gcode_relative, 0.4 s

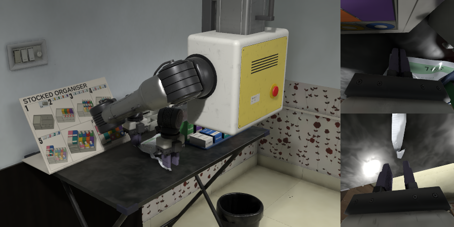R 241 47 797, 0 1 -100, -19 -98 -1, 26. L 531 -57 763, -1 0 -100, -19 -98 0, 2. Base. Camera -679 1087 1467, 63 -71 -33, -75 -66 -1

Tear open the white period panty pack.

T1 G91 G1 X22.5 Y-53.9 Z37.8 A-0.1 B0.2 C4.9 S25.7
T2 G91 G1 X1.7 Y5.0 Z2.4 A-0.1 B-1.1 C0.8 S3.4
